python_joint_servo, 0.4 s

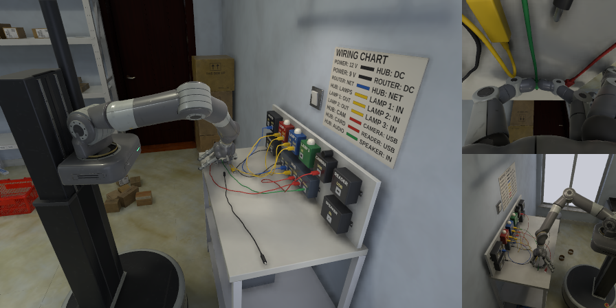R joints 18 72 57 103 -60 37 -145, 506 360 6, -13 48 -87, -98 -20 4, 3, tips 0 -18 157, 30 119 161, 0 8 159, -30 114 166. Torso joints 781. Camera 507 -860 671, 4 89 -45, 100 -4 -1
arm.servo_j([0.308, 1.265, 1.000, 1.798, -1.039, 0.643, -2.525])
arm.gripper.move(0.003)
arm.move_thumb(0.000, -0.018, 0.157)
arm.move_index(0.030, 0.119, 0.161)
arm.move_middle(0.000, 0.008, 0.159)
arm.move_ring(-0.030, 0.114, 0.166)
torso.move(0.781)

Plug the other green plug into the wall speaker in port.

arm.servo_j([0.329, 1.226, 1.037, 1.818, -1.016, 0.680, -2.532])
arm.gripper.move(0.000)
arm.move_thumb(0.000, -0.004, 0.150)
arm.move_index(0.030, 0.107, 0.170)
arm.move_middle(0.000, -0.013, 0.145)
arm.move_ring(-0.030, 0.102, 0.173)
